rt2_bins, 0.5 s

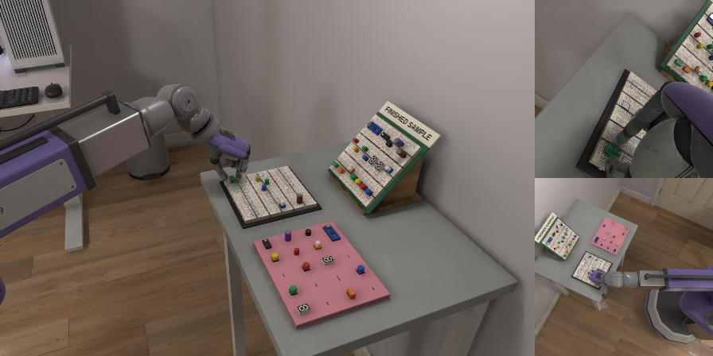R 565 443 835, -5 1 -100, 97 23 -4, 1, tips 15 32 121, 16 64 122, 7 32 74, -8 29 66, -18 31 58. Camera 597 -387 1379, 5 83 -56, 100 -7 -1

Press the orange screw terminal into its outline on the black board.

0 153 83 155 128 126 130 226 128 127 128 128 128 128 128 130 134 127 129 134 128 128 136
